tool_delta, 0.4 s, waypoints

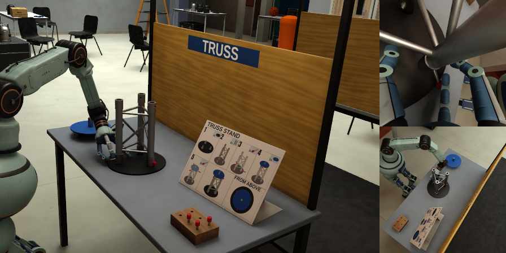R -298 724 1606, 40 59 -70, -76 -22 -61, 76, tips 0 -94 140, 26 11 151, -8 12 146. Base. Camera 1484, 2 33 94, 100 -6 0

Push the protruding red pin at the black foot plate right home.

R497498503500501501526t500487492i503503500m471498506
